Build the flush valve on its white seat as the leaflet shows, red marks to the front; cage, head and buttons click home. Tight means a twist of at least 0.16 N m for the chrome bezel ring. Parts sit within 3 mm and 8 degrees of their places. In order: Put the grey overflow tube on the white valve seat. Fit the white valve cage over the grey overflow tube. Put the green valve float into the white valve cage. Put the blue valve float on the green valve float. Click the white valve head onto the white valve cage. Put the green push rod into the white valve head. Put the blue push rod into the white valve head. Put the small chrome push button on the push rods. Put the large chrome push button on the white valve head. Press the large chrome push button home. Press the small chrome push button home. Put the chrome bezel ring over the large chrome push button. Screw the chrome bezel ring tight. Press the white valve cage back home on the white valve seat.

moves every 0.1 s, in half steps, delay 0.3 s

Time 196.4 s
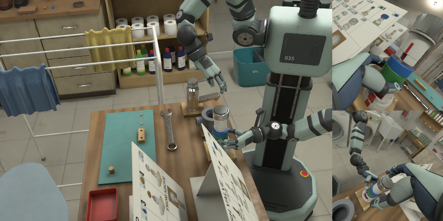C539 R536665490523597513548500413072t512497604i520582605m505582605r492534556e548577540 L541715475409509541541499591051t515492604i519427607m505429605r491463547e648678461

L501494502t499468492i500507500m500517496
L501490502t498475495i501503500m500514497
R504498502 L501488502t498480497i501500500m501512498
L501486502t499484498i501500500m500511498
Lt499487499i501500500m500510499
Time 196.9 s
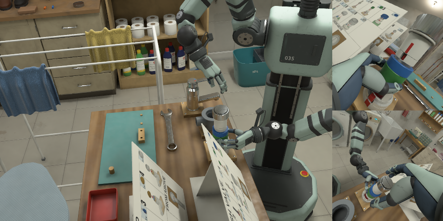C539 R536665490523597513548500413072t512497604i520582605m505582605r492534556e548577540 L541715475409510541541499591052t514492604i519427607m505428605r491463548e648677461

L503492501t499488499i500499500m500509499
Lt499489500i500498500m500508499
Lt500490500i500497500
hold
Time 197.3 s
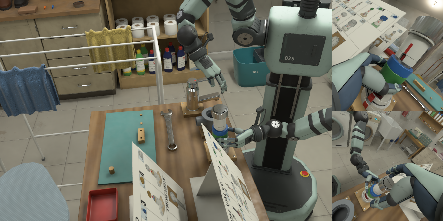C539 R536665490523597513548500413072t512497604i520582605m505582605r492534556e548577540 L541714475409509541541499591053t513492604i520425607m505427605r491463548e648676460

Lt500491500i500498500
hold
hold
L502504503t500491499m500508499
L502508503t500492499
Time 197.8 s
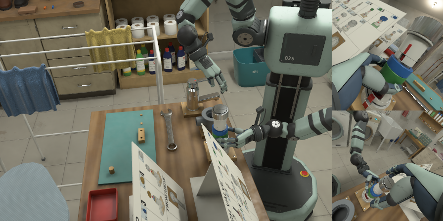C539 R536665490523597513548500413072t512497604i520582605m505582605r492534556e548577540 L541713475409509541541499591056t513493605i520421607m505427605r491463547e648676460

L502510503
L501510502
L501508502
hold
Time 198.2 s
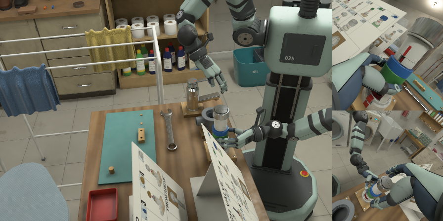C539 R536665490523597513548500413072t512497604i520582605m505582605r492534556e548577540 L541714475409509541541499591056t512493605i520421607m505428605r491463547e648677460

L501502502
hold
Lt501487500i500501500m500508499r500501500
Lt502475496i499508500m499514497r500501501
L501502502t503462490i499516500m499521494
L501506502t502461489i499515500m499523494
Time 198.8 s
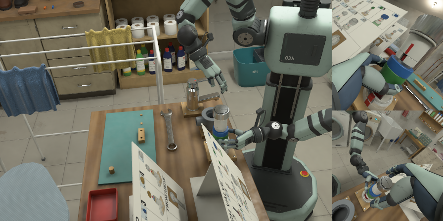C539 R536665490523597513548500413072t512497604i520582605m505582605r492534556e548577540 L541715475409509541541499591056t513493604i520421607m506428605r491463547e648678461

L501510502t502461488i499514499m499525493r500500499
L501516502
L501522502
L502526503i499513500
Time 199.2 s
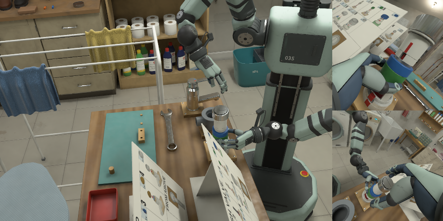C539 R536665490523597513548500413072t512497604i520582605m505582605r492534556e548577540 L541715475409509541541500591051t515491605i519426607m506428605r491464548e648678461

L501528502
L499526503t499461487m497523494
hold
L499516503
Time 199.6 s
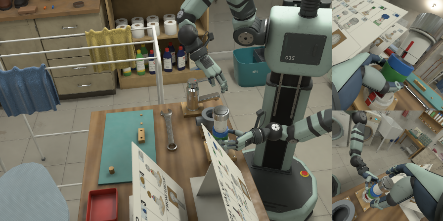C539 R536665491523597513549500413072t512497604i520582605m505582605r492534556e548577540 L541716475409507541541501591051t518491605i520426607m507428605r491464547e647679462

L499508503
L499500503
L502496503
L502496503
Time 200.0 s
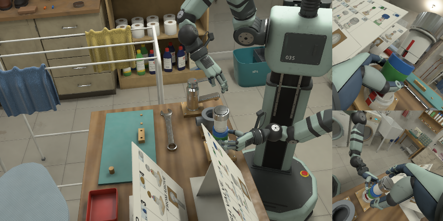C539 R537665490523597513548500413072t512497604i520582605m505582605r492534556e548577540 L541717475409507541541501591051t520490605i520426607m508428605r491464547e647679462

hold
hold
L502496503t499465490i500512500m499522495
L502494503t498473494i501507500m500518496
